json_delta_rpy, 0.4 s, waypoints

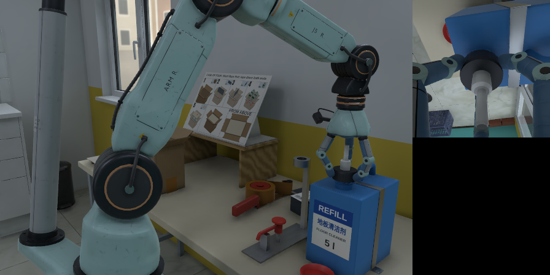R 397 -251 250, 0 0 -100, 66 -75 0, 47, tips 0 -31 146, 27 16 146, -28 16 146. Base. Camera -386 -494 524, 74 63 -24, 65 -76 -1

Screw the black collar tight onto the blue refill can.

{"arm": {"position": {"x": 1.0, "y": -0.4, "z": -1.0}, "rotation": {"roll": -0.1, "pitch": -0.2, "yaw": -48.3}, "grip": 0.23, "thumb": {"thumb_x": 0.0, "thumb_y": 16.0, "thumb_z": -6.0}, "index": {"index_x": -23.2, "index_y": -10.6, "index_z": -9.9}, "middle": {"middle_x": 23.3, "middle_y": -10.9, "middle_z": -9.3}}}
